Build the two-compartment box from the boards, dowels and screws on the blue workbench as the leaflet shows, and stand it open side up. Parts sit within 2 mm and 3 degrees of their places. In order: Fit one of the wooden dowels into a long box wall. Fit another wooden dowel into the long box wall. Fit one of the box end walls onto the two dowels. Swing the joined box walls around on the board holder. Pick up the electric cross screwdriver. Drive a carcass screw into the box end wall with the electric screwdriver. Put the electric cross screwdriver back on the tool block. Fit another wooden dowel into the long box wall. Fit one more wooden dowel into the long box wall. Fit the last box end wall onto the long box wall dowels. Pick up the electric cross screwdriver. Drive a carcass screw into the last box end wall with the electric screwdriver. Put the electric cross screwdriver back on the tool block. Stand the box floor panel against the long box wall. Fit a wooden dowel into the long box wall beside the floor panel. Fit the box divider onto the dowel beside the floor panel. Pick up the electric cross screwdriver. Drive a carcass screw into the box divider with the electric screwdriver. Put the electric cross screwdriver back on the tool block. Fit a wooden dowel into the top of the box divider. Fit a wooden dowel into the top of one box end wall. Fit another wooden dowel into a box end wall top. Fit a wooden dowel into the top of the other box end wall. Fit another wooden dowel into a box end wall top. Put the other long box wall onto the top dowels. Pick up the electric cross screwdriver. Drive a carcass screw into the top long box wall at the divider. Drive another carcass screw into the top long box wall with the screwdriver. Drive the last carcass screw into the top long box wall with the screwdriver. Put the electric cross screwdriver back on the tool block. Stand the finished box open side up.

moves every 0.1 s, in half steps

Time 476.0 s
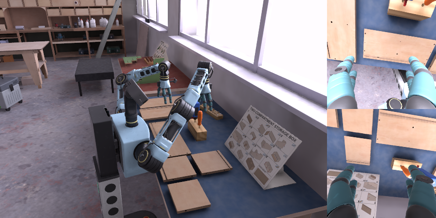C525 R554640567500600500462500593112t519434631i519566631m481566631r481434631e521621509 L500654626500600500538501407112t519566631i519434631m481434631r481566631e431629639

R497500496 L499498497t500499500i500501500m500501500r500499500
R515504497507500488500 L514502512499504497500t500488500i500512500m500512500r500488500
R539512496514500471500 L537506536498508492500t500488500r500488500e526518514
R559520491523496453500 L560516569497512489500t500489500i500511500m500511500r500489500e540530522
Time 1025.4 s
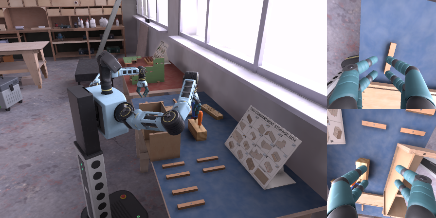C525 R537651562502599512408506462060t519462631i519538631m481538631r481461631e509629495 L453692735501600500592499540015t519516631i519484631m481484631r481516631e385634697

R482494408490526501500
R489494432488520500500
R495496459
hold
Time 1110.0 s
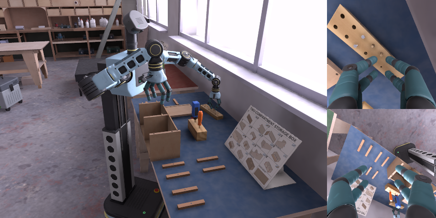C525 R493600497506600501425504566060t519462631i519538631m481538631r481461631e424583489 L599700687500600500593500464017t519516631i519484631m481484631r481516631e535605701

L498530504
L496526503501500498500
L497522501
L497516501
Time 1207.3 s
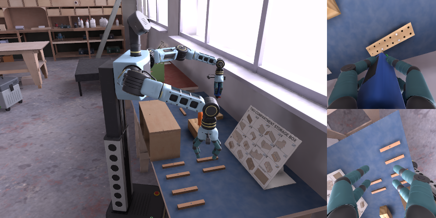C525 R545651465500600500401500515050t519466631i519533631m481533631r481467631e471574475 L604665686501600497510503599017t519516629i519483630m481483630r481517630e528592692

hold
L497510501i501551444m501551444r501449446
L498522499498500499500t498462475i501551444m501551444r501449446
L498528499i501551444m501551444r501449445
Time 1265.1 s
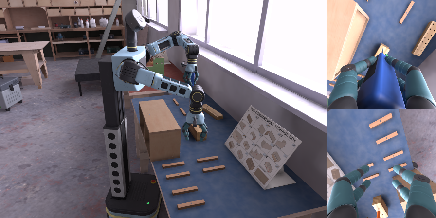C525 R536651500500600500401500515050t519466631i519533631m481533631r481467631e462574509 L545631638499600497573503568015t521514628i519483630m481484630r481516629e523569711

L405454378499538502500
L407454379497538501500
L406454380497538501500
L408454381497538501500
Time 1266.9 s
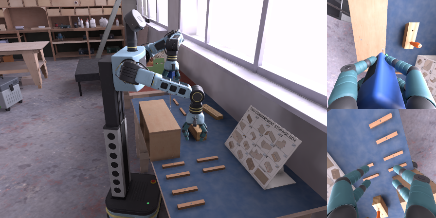C525 R536651500500600500401500515050t519466631i519533631m481533631r481467631e462574510 L509614590496600497597505524015t521514628i519483630m481484630r481516629e519561669

hold
hold
hold
hold
B500498500
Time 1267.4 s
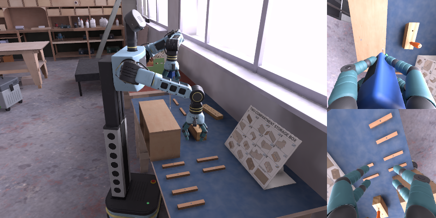C525 R536651500500600500401500515050t519466631i519533631m481533631r481467631e463574510 L509614591496600497597505524015t521514628i519483630m481484630r481516629e519561669

B499490500
B498480500
B497470500
B497461500
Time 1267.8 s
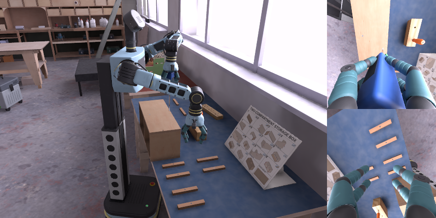C525 R535651494500600499401500515050t519466631i519533631m481533631r481467631e461574502 L508614585496600497597505524015t521514628i519483630m481484630r481516629e517561662

B496453500
B495449500
B495448500
B495448500
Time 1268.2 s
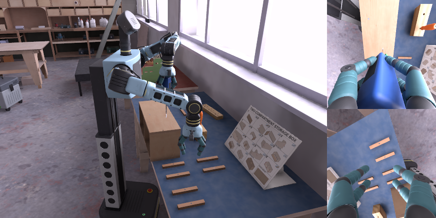C525 R529651470500600500401500515050t519466631i519533631m481533631r481467631e456574482 L502614560496600498597504524015t521514628i519483630m481484630r481516629e512561642

B496451500
B496456500
B497463500
B497472500
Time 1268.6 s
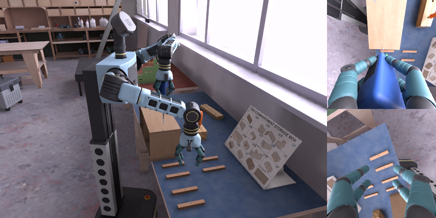C525 R526651454500600500401500515050t519466631i519533631m481533631r481467631e452574464 L498614545496600497597504524015t521514628i519483630m481484630r481516629e509561624

B499482500
L499496511
hold
hold
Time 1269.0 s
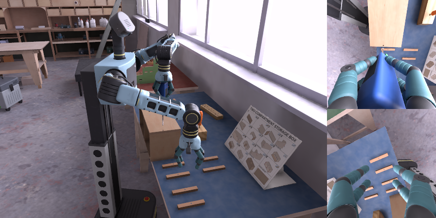C525 R525651451500600500401500515050t519466631i519533631m481533631r481467631e451574460 L498614541496600497597505524015t521514628i519483630m481484630r481516629e508561620

hold
hold
hold
hold
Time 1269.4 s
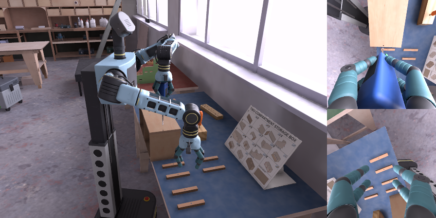C525 R525651450500600500401500515050t519466631i519533631m481533631r481467631e451574460 L498614541496600497597504524015t521514628i519483630m481484630r481516629e508561619

hold
hold
L497508510
R496498503 L495518509500502500500
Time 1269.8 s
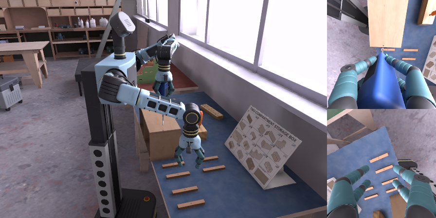C525 R525651451500600500401500515050t519466631i519533631m481533631r481467631e451574460 L498615541496600497597505524015t521514628i519483630m481484630r481516629e508561620

L494524506
L496520507
L496512507
hold
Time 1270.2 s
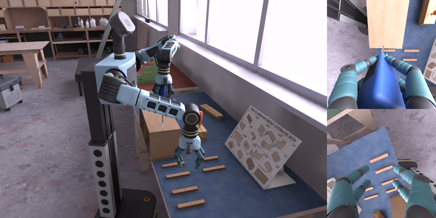C525 R525651450500600500401500515050t519466631i519533631m481533631r481467631e451574460 L497619542496600497597505523015t521514628i519483630m481484630r481516629e509563620

hold
hold
hold
hold
hold
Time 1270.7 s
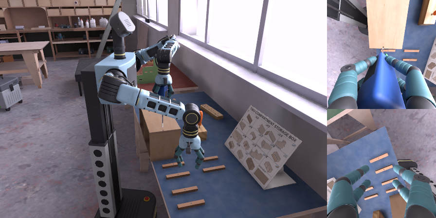C525 R525651450500600500401500515050t519466631i519533631m481533631r481467631e451574460 L497619542496600497597505523015t521514628i519483630m481484630r481516629e509563620

L500506504
L502514505
L502520505
L500518504
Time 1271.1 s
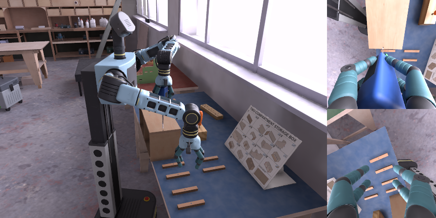C525 R525651450500600500401500515050t519466631i519533631m481533631r481467631e451574460 L498620542496600497597505523015t521514628i519483630m481484630r481516629e509563620

L499516502
L498512504
L498512504
L498510504
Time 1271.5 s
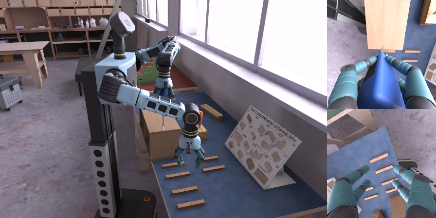C525 R525651450500600500401500515050t519466631i519533631m481533631r481467631e451574460 L498624542496600497597505523015t521514628i519483630m481484630r481516629e510564620

hold
L496502503
hold
hold
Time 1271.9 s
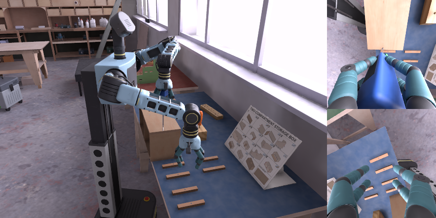C525 R525651450500600500401500515050t519466631i519533631m481533631r481467631e451574460 L498625542496600497597505523015t521514628i519483630m481484630r481516629e510565620

hold
L498508504
L498518504
L498518504
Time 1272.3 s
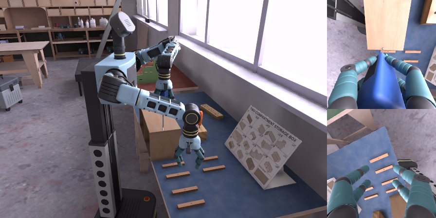C525 R525651450500600500401500515050t519466631i519533631m481533631r481467631e451574460 L498626542496600497597505523015t521514628i519483630m481484630r481516629e510565620

hold
hold
hold
L498504504
L498508504
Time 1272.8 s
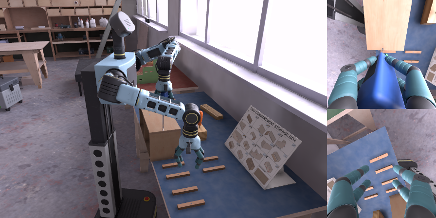C525 R525651450500600500401500515050t519466631i519533631m481533631r481467631e451574460 L498627542496600497597504523015t521514628i519483630m481484630r481516629e510566620

L498514504
L496516503
L496518503
L499520502500502500500
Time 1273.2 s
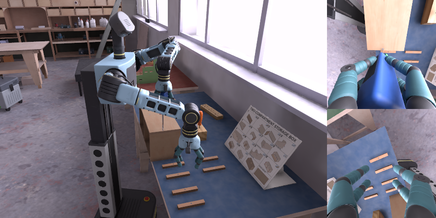C525 R524651451500600500401501515050t519466631i519533631m481533631r481467631e451574460 L498628542496600497597504523015t521514628i519483630m481484630r481516629e510566620

hold
hold
L499520502
hold
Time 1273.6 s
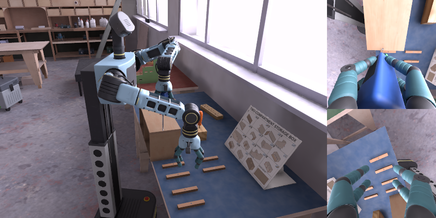C525 R525651450500600500401500515050t519466631i519533631m481533631r481467631e452574460 L498628542496600497597505523015t521514628i519483630m481484630r481516629e510566620

hold
L499520502
hold
hold
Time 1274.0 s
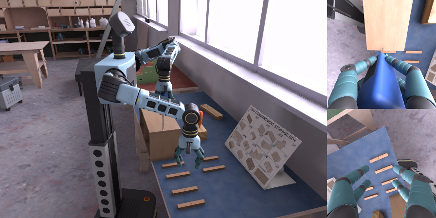C525 R525651450500600500401500515050t519466631i519533631m481533631r481467631e452574460 L498628542496600497597505523015t521514628i519483630m481484630r481516629e510566620

hold
L499520502
hold
hold
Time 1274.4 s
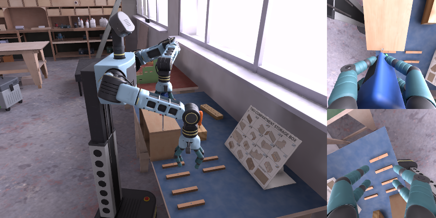C525 R525651450500600500401500515050t519466631i519533631m481533631r481467631e452574460 L498629542496600497597505523015t521514628i519483630m481484630r481516629e510567620

hold
L497520501
hold
hold
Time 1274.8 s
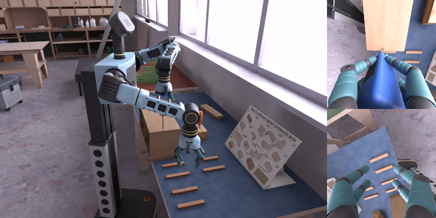C525 R525651450500600500401500515050t519466631i519533631m481533631r481467631e452574460 L498629542496600497597505523015t521514628i519483630m481484630r481516629e510567620

hold
L499520502
hold
hold
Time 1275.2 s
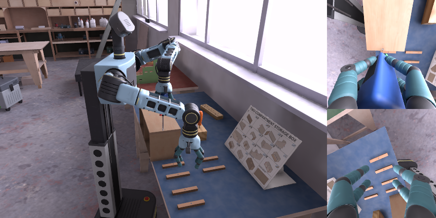C525 R525651450500600500401500515050t519466631i519533631m481533631r481467631e452574460 L498629542496600497597505523015t521514628i519483630m481484630r481516629e510567620

hold
L499520502
hold
hold
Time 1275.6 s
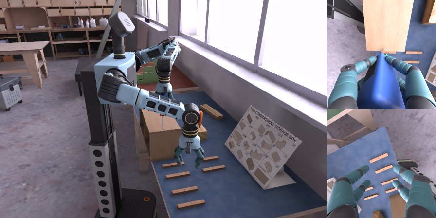C525 R525651450500600500401500515050t519466631i519533631m481533631r481467631e452574460 L498630542496600497597505523015t521514628i519483630m481484630r481516629e511567620

L498520504
hold
L499520502
hold
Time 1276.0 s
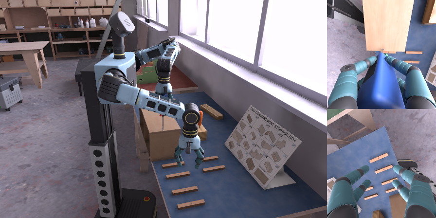C525 R525651450500600500401500515050t519466631i519533631m481533631r481467631e452574460 L498630542496600497597505523015t521514628i519483630m481484630r481516629e511567620

hold
L499520502
hold
hold
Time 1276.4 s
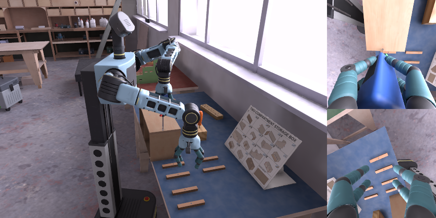C525 R525651450500600500401500515050t519466631i519533631m481533631r481467631e452574460 L498630542496600497597505524015t521514628i519483630m481484630r481516629e511567620

L499520502
hold
L499520502
hold
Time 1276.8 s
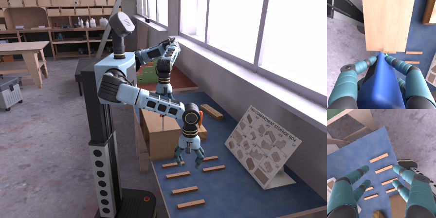C525 R525651450500600500401500515050t519466631i519533631m481533631r481467631e452574460 L498631542496600497597505524015t521514628i519483630m481484630r481516629e511567620

L498520504
hold
L499520502
L499520502
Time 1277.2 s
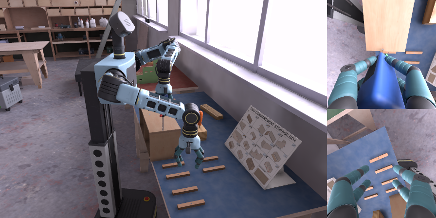C525 R525651450500600500401500515050t519466631i519533631m481533631r481467631e452574460 L498631542496600497597505524015t521514628i519483630m481484630r481516629e511567620

hold
L497520501
hold
L499520502
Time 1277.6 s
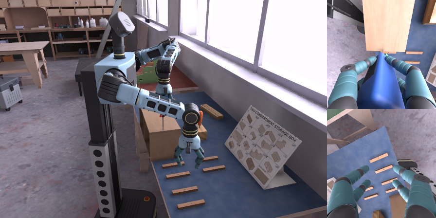C525 R525651450500600500401500515050t519466631i519533631m481533631r481467631e452574460 L498631542496600497597504524015t521514628i519483630m481484630r481516629e511568619

L499520502
hold
L498520504
hold
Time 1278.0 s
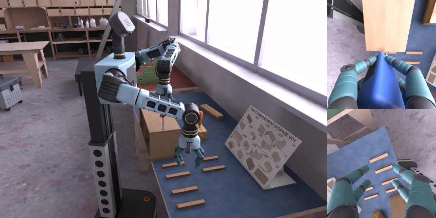C525 R525651450500600500401500515050t519466631i519533631m481533631r481467631e452574460 L498632542496600497597504524015t521514628i519483630m481484630r481516629e511568619

L499520502
L499522502
hold
hold
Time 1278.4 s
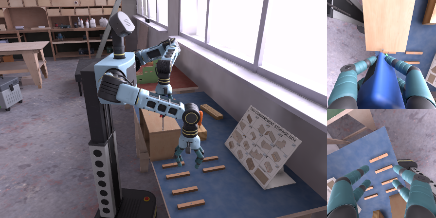C525 R525651450500600500401501515050t519466631i519533631m481533631r481467631e452574460 L498632542496600497597505524015t521513628i519483630m481484629r481516629e511568619

hold
hold
hold
hold
hold
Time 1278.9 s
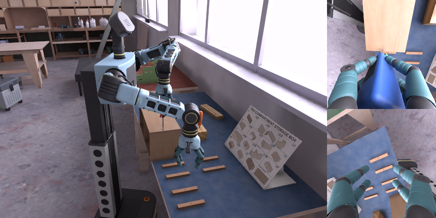C525 R525651450500600500401500515050t519466631i519533631m481533631r481467631e452574460 L498632542496600497597505525015t521513628i519482630m481484629r481516629e511568619

hold
L496508503
L496492503
L495472504
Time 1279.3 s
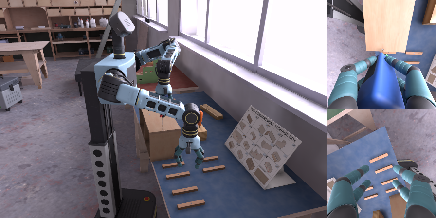C525 R525651450500600500401500515050t519466631i519533631m481533631r481467631e452574460 L498632542496600497597504524015t521514628i519483630m481484630r481516629e511568619

L495450504
L497426514502510496500
L505416528506518494500
L530434557513532489500
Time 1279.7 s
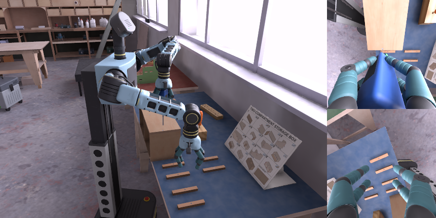C525 R525651450500600500401500515050t519466631i519533631m481533631r481467631e451574460 L498622544497600498598503519015t521514628i519483630m481484630r481516629e509564621

L558466586519542485500
L582500608520544488500
L595526622518538492500
L595544631515530497500
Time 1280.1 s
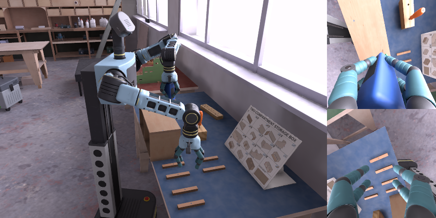C525 R525651450500600500401500515050t519466631i519533631m481533631r481467631e451574460 L507619556504600507600496499015t521514628i519483630m481484630r481516629e512563632

L588556635512524502500
L578568638508520507500
L568576639506518510500
L557584638500518513500
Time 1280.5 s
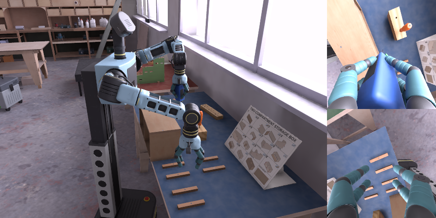C525 R525651450500600500401500515050t519466631i519533631m481533631r481467631e451574460 L524630580503599512599499484015t521514628i519483630m481484630r481516629e514569650

L551592637495518518500
L553596633488518518500
L560598628484520516500
L579586618484526509500e467550585
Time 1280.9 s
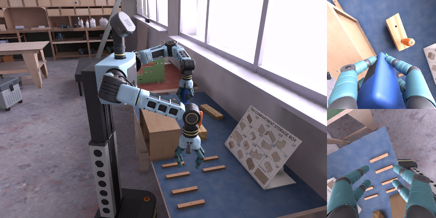C525 R525651450500600500401500515050t519466631i519533631m481533631r481467631e451574460 L532643599495600508597507475015t521514628i519483630m481484630r481516629e511580670

L596572609486534501500
L597558598489540494500
L585548590495542493500
L565536574498536492500
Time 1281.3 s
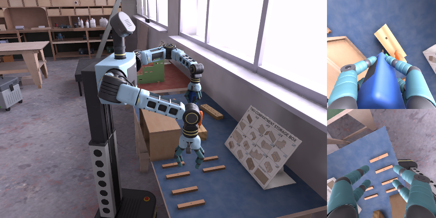C525 R525651450500600500401500515050t519466631i519533631m481533631r481467631e451574460 L548656617494600500589506454015t521514628i519483630m481484630r481516629e507586679

L545526556501528494500
L524514536500518496500
hold
L501500507501504498500
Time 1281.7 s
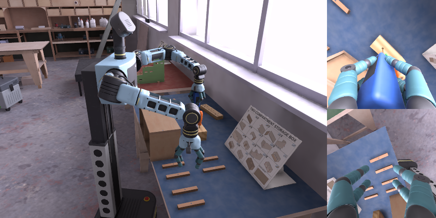C525 R525651450500600500401500515050t519466631i519533631m481533631r481467631e451574460 L554660624496600501582504443015t521514628i519483630m481484630r481516629e506588680

L497498501
hold
hold
hold
